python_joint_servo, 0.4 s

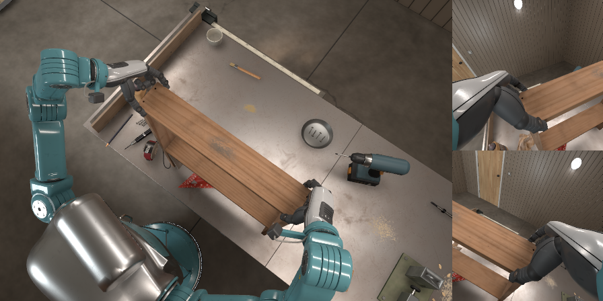R joints 146 43 -69 58 -83 112 -147, 446 -311 578, 1 34 -94, 100 0 1, 51, tips 16 1 124, 16 89 125, 7 45 62. L joints 136 27 -55 73 94 -104 67, 446 108 577, 1 -50 -87, -100 0 -1, 50, tips 19 -1 125, 17 -89 126, 6 -45 63. Torso joints 289. Camera 256 -249 1331, 24 17 -96, 60 -80 1
right.servo_j([2.556, 0.745, -1.204, 1.004, -1.441, 1.950, -2.563])
right.gripper.move(0.051)
right.move_thumb(0.016, 0.001, 0.124)
right.move_index(0.016, 0.089, 0.125)
right.move_middle(0.007, 0.045, 0.062)
left.servo_j([2.380, 0.476, -0.967, 1.281, 1.644, -1.812, 1.173])
left.gripper.move(0.050)
left.move_thumb(0.019, -0.001, 0.125)
left.move_index(0.017, -0.089, 0.126)
left.move_middle(0.006, -0.045, 0.063)
torso.move(0.289)

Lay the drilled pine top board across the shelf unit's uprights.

right.servo_j([2.566, 0.768, -1.249, 1.026, -1.402, 1.930, -2.562])
right.gripper.move(0.035)
right.move_thumb(0.016, 0.039, 0.120)
right.move_index(0.018, 0.054, 0.120)
right.move_middle(0.006, 0.045, 0.063)
left.servo_j([2.368, 0.484, -0.967, 1.302, 1.648, -1.812, 1.184])
left.gripper.move(0.035)
left.move_thumb(0.020, -0.046, 0.118)
left.move_index(0.018, -0.048, 0.118)
left.move_middle(0.007, -0.045, 0.063)
